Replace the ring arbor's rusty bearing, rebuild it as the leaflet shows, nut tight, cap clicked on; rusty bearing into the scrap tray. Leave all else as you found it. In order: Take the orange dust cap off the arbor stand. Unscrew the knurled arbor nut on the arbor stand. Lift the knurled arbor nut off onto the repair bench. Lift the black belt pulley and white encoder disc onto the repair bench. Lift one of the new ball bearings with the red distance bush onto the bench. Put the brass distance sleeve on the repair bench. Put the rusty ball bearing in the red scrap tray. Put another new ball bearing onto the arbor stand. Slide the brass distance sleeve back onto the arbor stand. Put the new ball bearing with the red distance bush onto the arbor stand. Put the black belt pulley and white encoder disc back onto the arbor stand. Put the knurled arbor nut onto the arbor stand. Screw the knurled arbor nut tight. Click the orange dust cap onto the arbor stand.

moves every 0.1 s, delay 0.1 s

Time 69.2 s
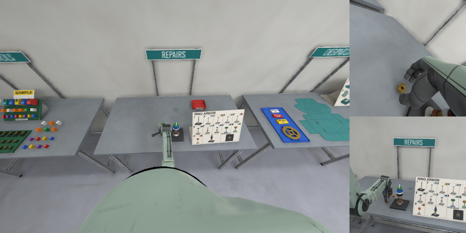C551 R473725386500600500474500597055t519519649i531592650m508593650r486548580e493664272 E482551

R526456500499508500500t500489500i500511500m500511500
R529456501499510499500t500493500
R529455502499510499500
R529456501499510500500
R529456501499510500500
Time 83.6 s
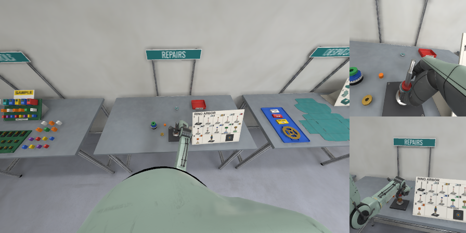C551 R503716386462591518540498592024t519525649i520583650m508552590r486548580e499667262 E482551

Rt501512498i501491498m500499496r500500496
Rt501514497i502488497
Rm500500496r500500496
Rt501514498i502487497m500500496r500500497
Rm500500496r500500497
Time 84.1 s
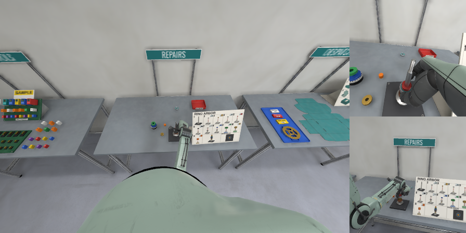C551 R503716386462591518540498592020t519528648i521582650m508552584r487549575e499667262 E482551

Rm500500496r500501497
R500498500
R500486500m500500496r500501497
R500472500
R500461500t502513497m500501497r500501497
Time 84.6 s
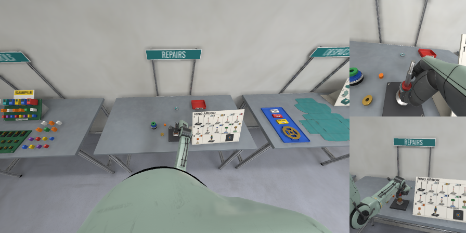C551 R503712386462591519540498592020t519528649i520582650m508552579r486550571e499667262 E482551

R500455500
R500453500
R500455501m500501498r500501498
R498461501
R494469500
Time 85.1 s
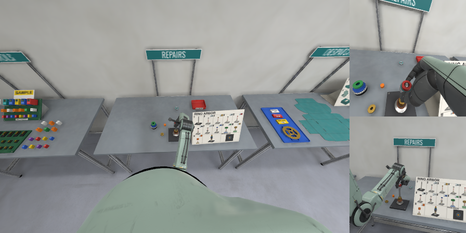C551 R503686386462591519540497592021t519528649i520582650m508554576r486551567e500666266 E482551

R482488498500497500500
R470506497500496500500
R462521497500495500500
R457528497500495501500
R457531497500495501500
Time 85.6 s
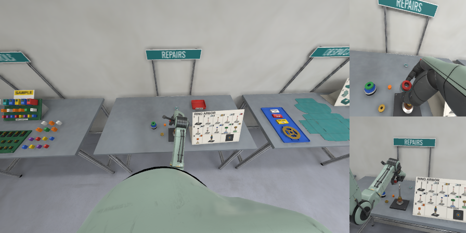C551 R489689385461591516534497594021t519528649i520582650m508554575r486551567e497666264 E482551

R458531497500495500500
R457531496500495500500t503513497i501487497
R457531496501495501500
R457531496501495501500
R458531496500495500500
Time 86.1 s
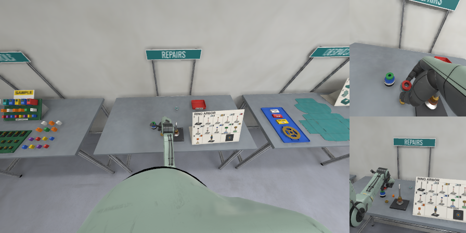C551 R465706383460591512525498597021t520528649i520582650m508554575r486551567e493667261 E482551

R459532497500495500500
R461533498500496501500
R466534498501496501500
R472535497501497500500
R483534498
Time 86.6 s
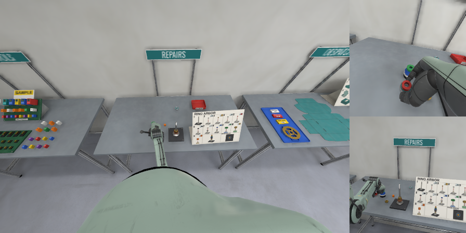C551 R443727381459591509516498599021t520528649i520582650m508554575r486551567e489666264 E482551

R493529500
R499519500
R501510500t500510498i501490498
Rt500503499i500497499
R501501500500499500500t500499500i500501500
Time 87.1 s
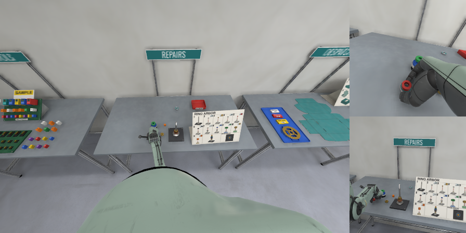C551 R440736381459591509516498599022t520528649i520583650m508554575r486551567e488666266 E482551

hold
Rt500499500
Rt500499500i500501500
Rt500496500i500503500
Rt499493500i500507500m500499504r500499504
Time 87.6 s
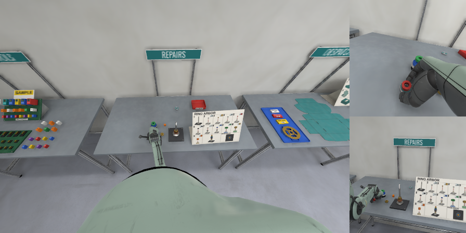C551 R441736381459591508515498599024t521527648i520585650m508554575r486551567e488666266 E482551

Rt498492500m500498508r500498506
Rt498493500i500503500m500499510r500499506
Rt498495501m500499508r500499507
Rt498496501m500500506r500499506
Rt498497501r500499505
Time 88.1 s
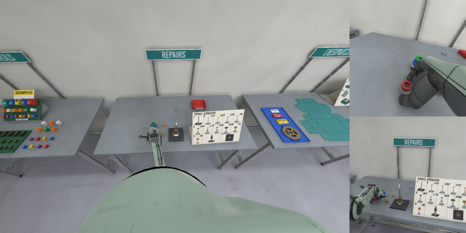C551 R441736381459591508515498599033t520520649i520591650m508552586r486549575e488666266 E482551

R500501499t497498500m500501502
Rr500500502
R500499499500501500500
R504489499500502500500t497499500m500500501
R511479498501504500500t500501500i500498500
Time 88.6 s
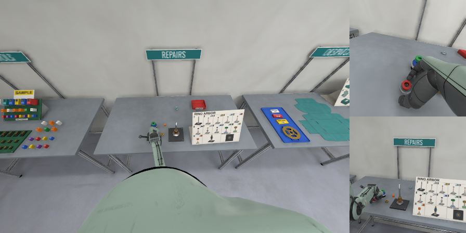C551 R442734381459591509517498599035t518518649i520591650m508552589r486549580e488666265 E482551

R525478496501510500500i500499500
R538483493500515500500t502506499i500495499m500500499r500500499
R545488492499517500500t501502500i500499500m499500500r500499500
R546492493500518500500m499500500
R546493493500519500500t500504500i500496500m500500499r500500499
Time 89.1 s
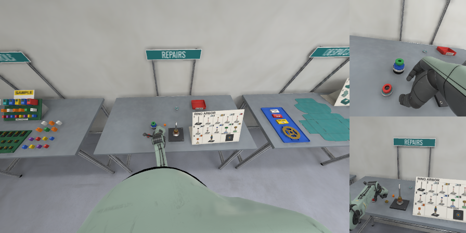C551 R461725378462590520542498591030t519521649i520589650m507552589r487548580e492668254 E482551

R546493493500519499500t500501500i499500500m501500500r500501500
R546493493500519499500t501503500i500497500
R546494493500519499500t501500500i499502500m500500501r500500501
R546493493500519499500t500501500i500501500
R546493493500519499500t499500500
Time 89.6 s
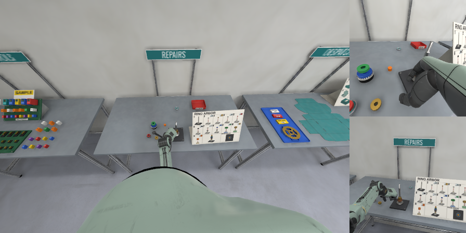C551 R489721374472590533573498568027t520524649i519588650m508552589r487549580e495669246 E482551

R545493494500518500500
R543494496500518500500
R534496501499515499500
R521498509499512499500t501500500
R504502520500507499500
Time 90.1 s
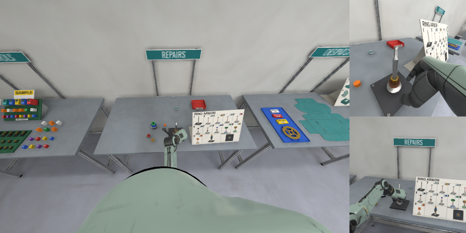C551 R507718374481590538588498547027t519524649i520588650m508552589r487549580e495669249 E482551

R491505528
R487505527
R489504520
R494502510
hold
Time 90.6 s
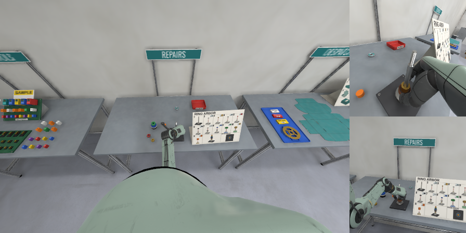C551 R502721385483591539589498545027t520524649i520588650m508552589r487549580e494667260 E482551

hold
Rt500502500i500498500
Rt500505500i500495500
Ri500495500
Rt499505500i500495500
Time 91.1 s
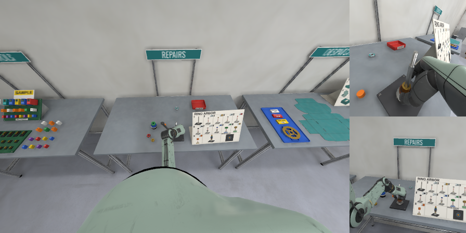C551 R502721385483591539589498545022t520528649i520585650m508552589r487549580e494667260 E482551

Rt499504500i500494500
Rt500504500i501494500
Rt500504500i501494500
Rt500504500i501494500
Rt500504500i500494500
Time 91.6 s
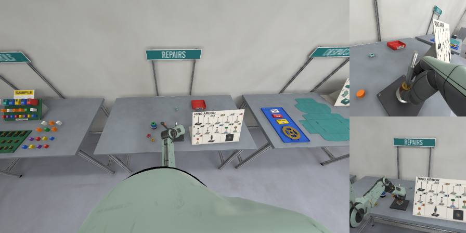C551 R503721385483591539589498545013t519533649i521577650m508552589r487549580e494667260 E482551

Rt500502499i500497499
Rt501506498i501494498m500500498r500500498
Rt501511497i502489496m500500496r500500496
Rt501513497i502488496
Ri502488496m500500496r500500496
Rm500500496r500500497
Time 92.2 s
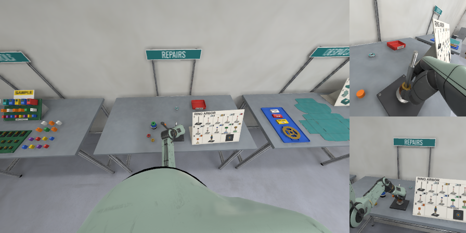C551 R502721385483591539589498545010t519535648i521575650m508552585r487549576e494667260 E482551

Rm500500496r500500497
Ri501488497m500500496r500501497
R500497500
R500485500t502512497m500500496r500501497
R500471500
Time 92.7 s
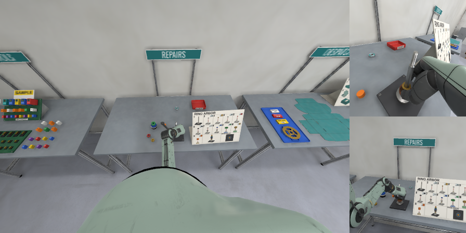C551 R503718385483591539589498545010t519535648i521575650m508552579r486550571e494667260 E482551

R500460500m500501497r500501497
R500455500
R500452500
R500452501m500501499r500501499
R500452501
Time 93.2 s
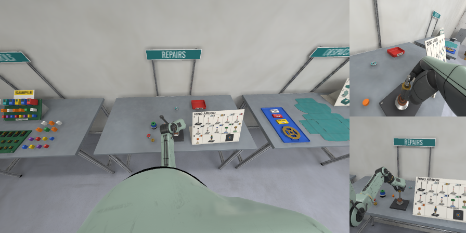C551 R503697385483590539589498545011t519535648i521575650m508553576r486551568e493667263 E482551

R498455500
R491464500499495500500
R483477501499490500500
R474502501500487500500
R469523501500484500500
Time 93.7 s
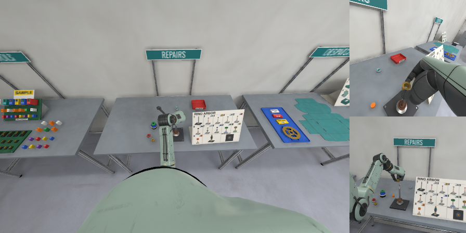C551 R495680386478591536583498556011t519535648i521575650m508554576r486551568e492666267 E482551

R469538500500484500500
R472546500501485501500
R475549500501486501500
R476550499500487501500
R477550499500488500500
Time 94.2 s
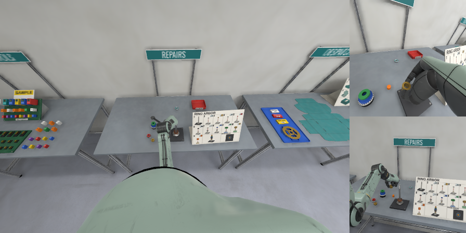C551 R481701386470591529566498575011t519535648i521575650m508554576r486551568e493667259 E482551

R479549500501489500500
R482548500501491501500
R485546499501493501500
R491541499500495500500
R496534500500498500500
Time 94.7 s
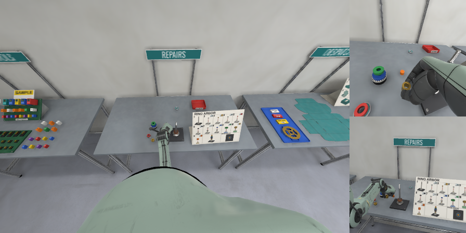C551 R471727385465591523552498586011t519535648i521575650m508554576r486551568e492667260 E482551

R499522500
R500511499t502509498i502491498
R501504499t501503499i501497499
Rt500499500i500501500
hold
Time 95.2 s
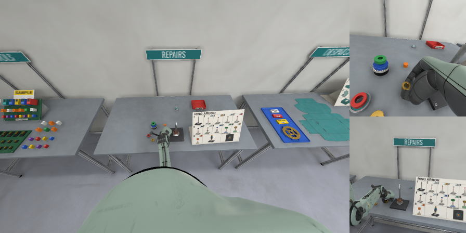C551 R470735385465591523551498586012t519534648i521576650m508554576r486551568e492667261 E482551

Rt500499500i499501500
Rt500499500
Rt500497500i499503500
Rt500493500i499507500m500498503r500499503
Rt500495500m500499504r500498507
Rt500498500m500499509r500497508
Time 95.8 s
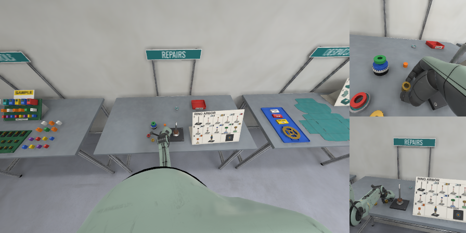C551 R470735385465591523551498586022t519527648i520583650m508553578r487550571e492667261 E482551

Rm500499509r500498507
Rm500498505r500499505
Rm500499504
Rm500500503r500500502
hold
Rm499501502
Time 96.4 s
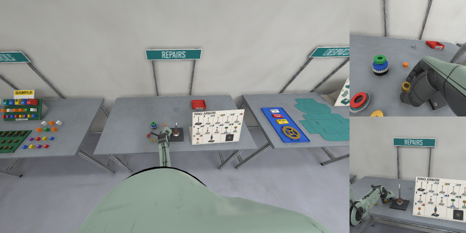C551 R470735385465591523551498586021t519528648i520585650m508551589r487548580e492667261 E482551

hold
R500498500t500499500i500501499m500501501
R502488497t501495500i500504499
R506478492500501500500t501492500i500508500
R516476480500503500500t500491500i499509500
R526480470500504500500i500506500
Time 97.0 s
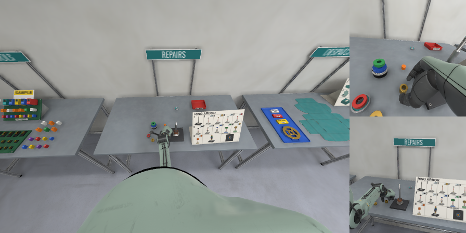C551 R474728381465591524553498585032t520521648i520592650m508552590r487548580e493668255 E482551

R534485467500505500500
R539489471500506500500
R544493481500507500500
R548496492500507500500
R549499504499507500500
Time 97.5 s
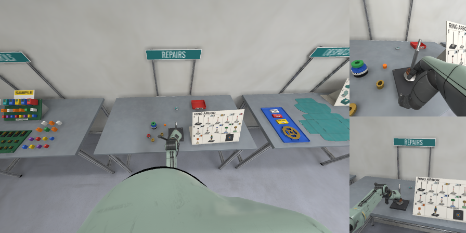C551 R496722369468590528562497578037t519518648i520595650m508552590r487548580e495669241 E482551

R546501514499506500500
R534502520500505499500
R518503523500504499500
R497505524
R482506523
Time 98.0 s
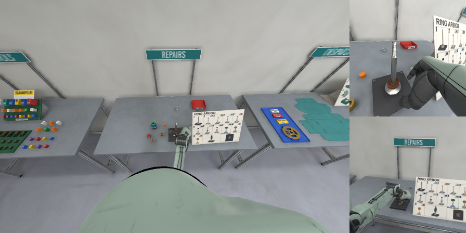C551 R509723379470590530568498573037t519518648i520595650m508552590r487548580e497668252 E482551

R479505519
R483503515
R491502508
hold
hold
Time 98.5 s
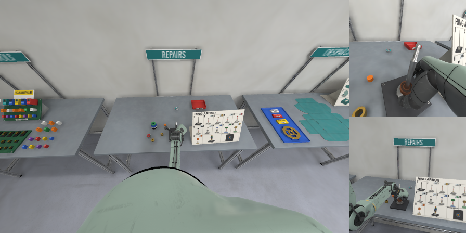C551 R503725386471591530568498573037t519518648i520595650m508552590r487548580e496668258 E482551

R500499500t500503500i500499500
Rt500506500i500496500
hold
Rt500504500i500496500
Rt500503500i500496500
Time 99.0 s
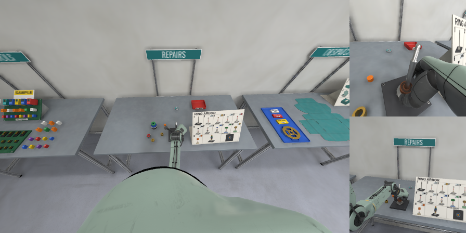C551 R503725386470591530568498573029t519524648i520590650m508552590r487548580e496668258 E482551

Rt500503500i500496500
Rt500503500i500496500
Rt500503500i500496500
Rt500504500i500496500
Ri500496500
Rt500499500i500496500
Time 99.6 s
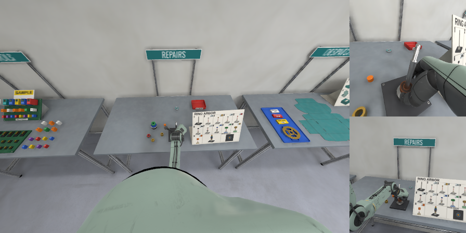C551 R503725386470591530568498573022t519527649i520584650m508552590r487548580e496668258 E482551

Rt500502500i500499500
Rt501507499i501494499m500500497r500500498
Rt501513498i501490498m500499496r500500496
Rt501513497i501489497
Rt501514497i501488497m500500496r500500496
Rm500500496r500500497
Rm500500496r500500497
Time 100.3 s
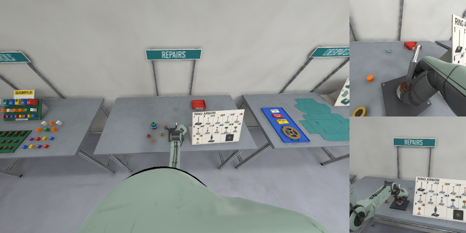C551 R503725386470591530568498573020t519529648i520583649m508552584r487548575e496668258 E482551

Rm500500496r500501497
R500497500
R500486500m500500496r500501497
R500474500
R500464500m500501497r500501497
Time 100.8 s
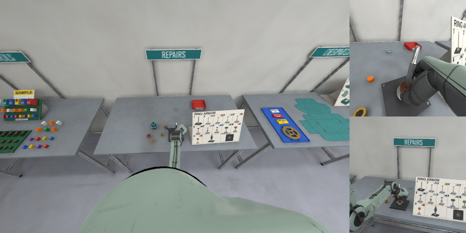C551 R503721386470591530568498573020t519529649i520583649m508552579r487549570e496668257 E482551

R500458500
R500456500
R500456501i502488498m500501499r500502499
R500456501
R500457500
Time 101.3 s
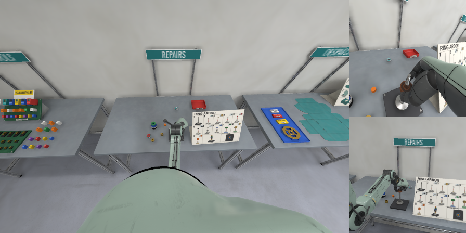C551 R503698386471591531568497573020t519529649i520583650m508553576r486551567e496667260 E482551

R502459499
R504463496
R513471486
R523480475
R530488467
